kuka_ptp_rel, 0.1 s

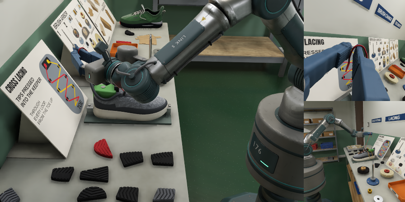R joints -3 40 86 -106 71 -51, 766 -183 1135, 47 -88 1, -88 -47 0, 8. Torso joints 118. Base. Camera 849 650 1502, -29 -79 -54, -94 34 2

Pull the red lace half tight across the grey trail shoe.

PTP_REL {A1 -0.20, A2 0.69, A3 -1.11, A4 0.46, A5 1.10, A6 -0.67}
GRIP(9.1)
